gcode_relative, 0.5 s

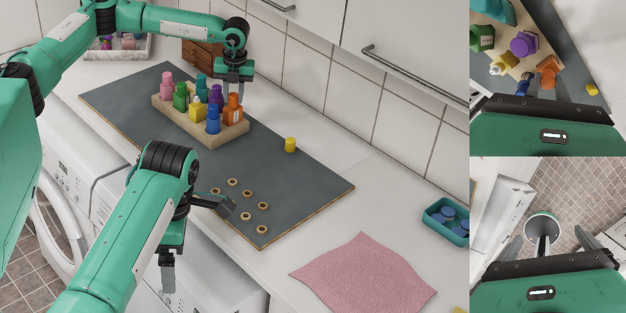R 471 -172 306, 0 0 -100, 0 -100 0, 110. L 556 603 128, 0 0 -100, 100 -8 0, 29. Base. Camera 572 -866 1101, 0 78 -63, 100 3 3

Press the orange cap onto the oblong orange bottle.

T1 G91 G1 X-0.8 Y-0.7 Z0.3
T2 G91 G1 X-1.2 Y-0.8 Z-19.8 A0.0 B0.0 C0.0 S0.0
